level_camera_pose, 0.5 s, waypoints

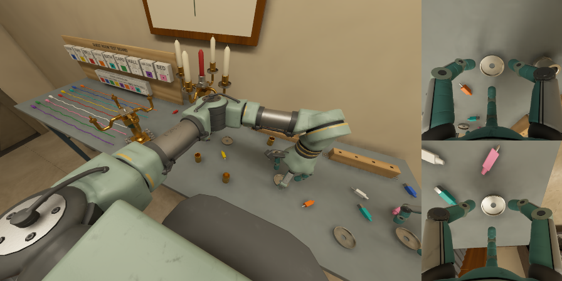R 564 455 70, 0 100 0, 47 0 -88, 67, tips 0 -42 146, 36 21 147, -36 21 147. L 264 458 248, 0 100 0, -37 0 93, 67, tips 0 42 147, 36 -21 147, -36 -21 147. Base. Camera 500, 0 73 68, 100 0 0
R641614267500600500547500412067t500500500i500500500m500500500 L566615312500600500463500593067t500500500i500500500m500500500 B500500500

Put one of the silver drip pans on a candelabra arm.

R642622267500600500547500412067t500500499 L566622312500600500463500593068i500499500
